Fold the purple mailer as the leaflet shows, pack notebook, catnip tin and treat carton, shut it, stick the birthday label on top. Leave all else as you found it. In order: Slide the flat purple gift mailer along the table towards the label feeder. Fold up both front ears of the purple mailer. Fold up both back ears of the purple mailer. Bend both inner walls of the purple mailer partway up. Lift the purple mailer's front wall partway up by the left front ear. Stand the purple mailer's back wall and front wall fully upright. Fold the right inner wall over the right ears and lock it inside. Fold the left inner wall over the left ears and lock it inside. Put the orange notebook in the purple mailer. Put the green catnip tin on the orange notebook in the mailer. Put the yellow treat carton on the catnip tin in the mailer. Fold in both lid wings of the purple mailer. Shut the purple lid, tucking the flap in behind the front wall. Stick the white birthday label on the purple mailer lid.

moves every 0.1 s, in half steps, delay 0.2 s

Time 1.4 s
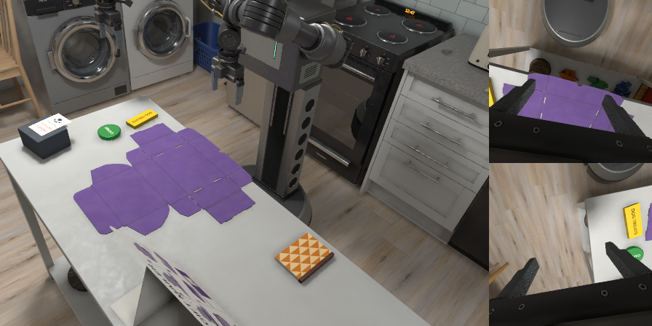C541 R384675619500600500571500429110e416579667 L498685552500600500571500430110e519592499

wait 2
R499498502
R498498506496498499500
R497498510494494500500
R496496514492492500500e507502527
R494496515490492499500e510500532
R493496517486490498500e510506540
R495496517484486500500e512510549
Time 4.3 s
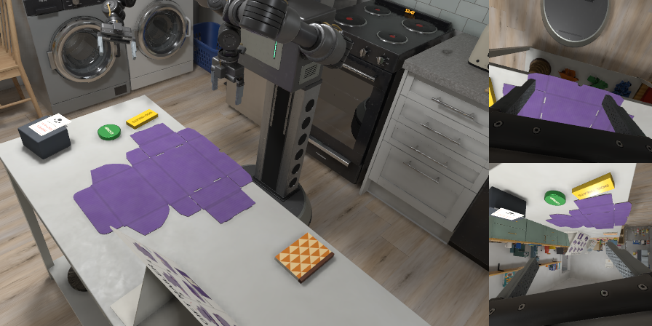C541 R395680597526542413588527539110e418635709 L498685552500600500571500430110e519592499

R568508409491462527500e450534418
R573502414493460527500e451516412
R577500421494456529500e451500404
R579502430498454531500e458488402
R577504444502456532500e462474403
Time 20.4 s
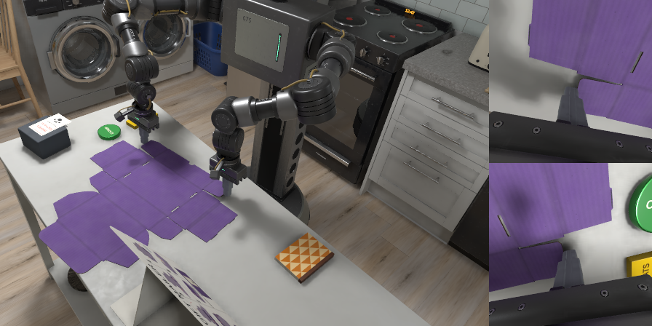C541 R428727534496600503421495561000e407624577 L505727475503600498421504561000e555631466

R487514509497500495500 L513514489503502503500
R482536512 L516536488
R490542506 L508542494
R503534497 L497532503
R512516493 L490514508
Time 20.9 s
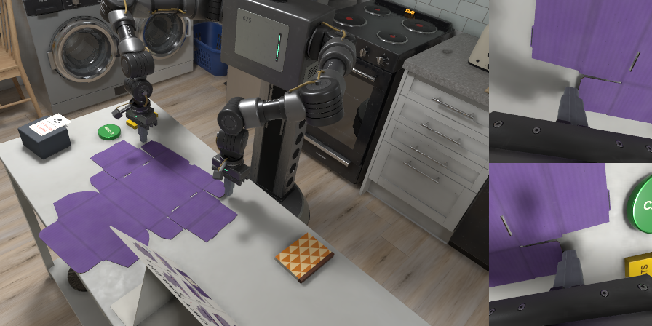C541 R427728535500600500421500561000e404624581 L506728474500600500421500561000e559631465

R512494493495500495500 L489494509504500507500
R510480492489500487500 L490480508511498513500e532488490
R516470488483500477500 L487470511517500523500
R521468485479500471500 L479466515521500529500
R526468480477498471500 L474468520523500529500
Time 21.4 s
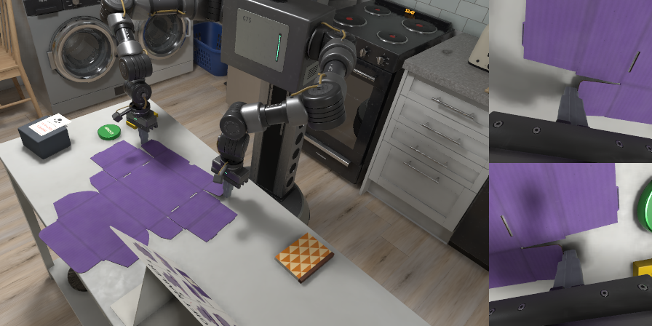C541 R428729534505600496421507561000e403627583 L504729476495600505421493560000e561633464

R534468474480498476500e482502537 L466470526520500526500
R550472462488500484500e503494497 L450474538
R559478452497500495500 L440480546503500503500
R561484450503500503500 L438484545497500497500
R558496456505500505500 L442494544495500495500
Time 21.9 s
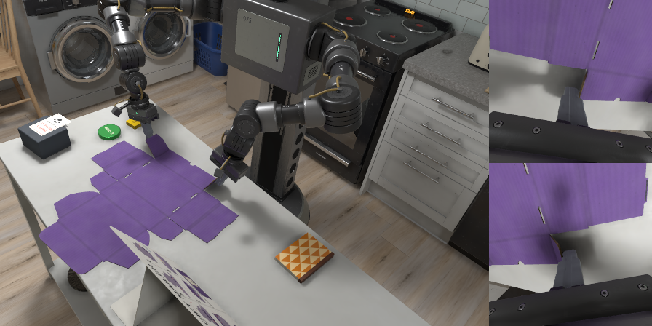C541 R436721528524596482425530559000e397627593 L496721482476595518424470558000e571634462

R551512464 L452510539499500498500
R541526470498500499500 L461524531501500502500
R529534477 L471534521
R521534483 L477534517
R513528491 L487530511
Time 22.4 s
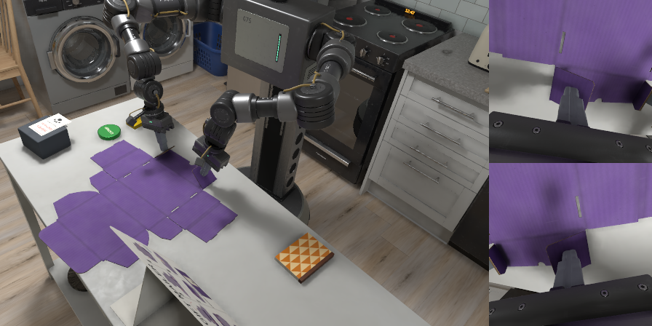C541 R448723519521596484424527559000e406628578 L484722491479596517424473559000e555635466

R507520496 L492520506
R502512499 L497510503
R500502500 L500502500
R495486505 L505486497
R490468508 L510468492
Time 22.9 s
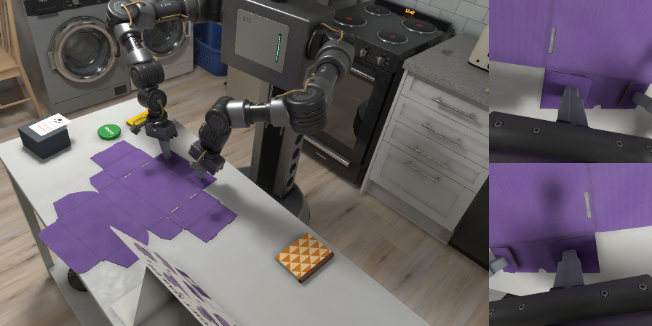C541 R452729516522596483424527559000e408633575 L481729494478596517424472559000e552639467

R481454516501500502500e492460514 L519454484497500497500e516458496
R476446520505500505500e494448515 L526448480496500493500e513448497
R472436519508500508500e501438511 L527436478494500490500
R468430512507500512500 L520430472490500491500
R447446490502502517500 L504446445483498493500
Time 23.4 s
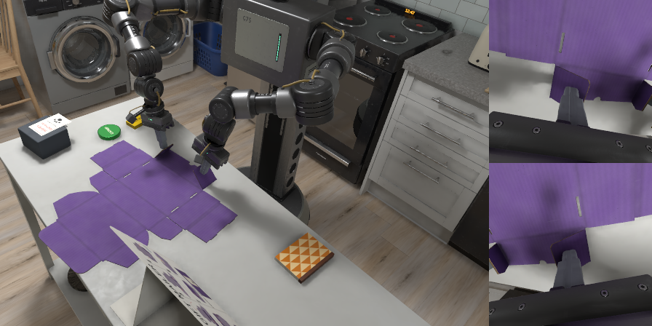C541 R447719519519597485423524559000e407625578 L485719490481597515423476559000e554632466

R422472468498502522500 L490472416478498496500
R403492453495502526500 L479490395474498497500
R396498449495502528500 L476498388473498499500
R398500449495502528500 L476500388471498498500
R400500450493502527500 L478502390471498500500
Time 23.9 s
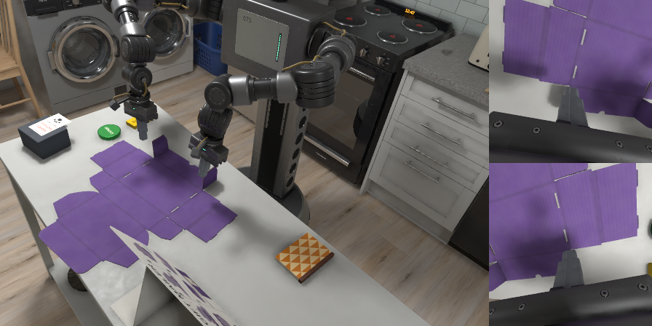C541 R429710514502599485421511561000e409615577 L484709472485599498422489561000e553622468

R403510451493502525500e522508473 L477510394475498501500
R407524452495502519500 L477524401481498501500
R419540455497502512500 L479540409487498501500
R430552460498500508500e514564471 L480552422492498500500
R439560467499500504500e516574471 L481562433
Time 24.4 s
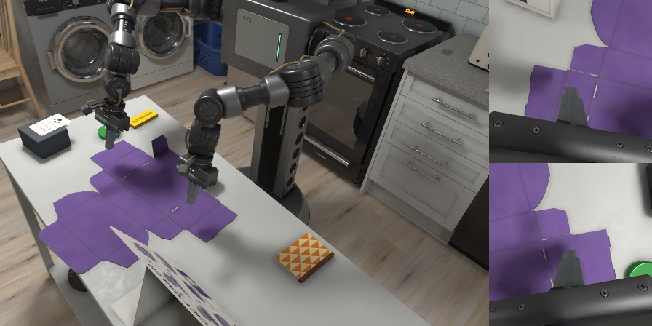C541 R405712501482597481421498562000e414617571 L478712445485596478420501561000e546623471

R446558471e520572470 L483560441
R466540480 L490540462
hold
hold
hold
